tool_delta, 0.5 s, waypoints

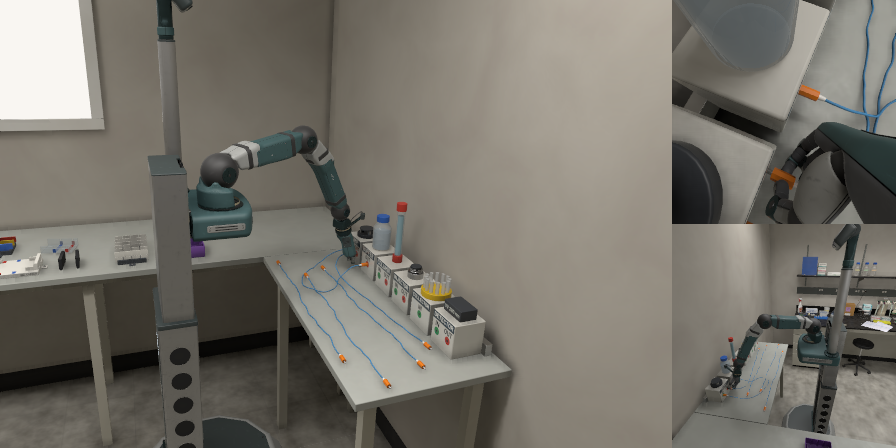R 101 854 2012, 12 67 74, 15 72 -68, 1, tips 18 36 105, 19 57 107, 6 45 62. Camera 897, 1 34 94, 100 -4 0

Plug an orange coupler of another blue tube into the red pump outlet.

R508497503500500500499t505523485i505479484m500500499
